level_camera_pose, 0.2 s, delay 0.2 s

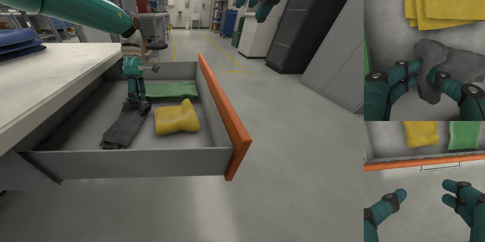R 115 -14 276, 0 97 26, -3 -26 97, 50, tips 0 -34 146, 12 33 147, -12 33 146. L -154 248 387, 1 93 -37, 3 -37 -93, 4, tips 0 10 144, 12 -10 145, -12 -10 145. Base. Head 0 40. Camera 918, 0 64 77, 100 0 0
R529497319500597526497474597050t500500500i500500500m500500500 L461562347501593463503463407004t500500500i500500500m500500500 B500500500 E500500

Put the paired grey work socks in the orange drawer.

L461562346501593463503463407027t500513502i500489501m500489501
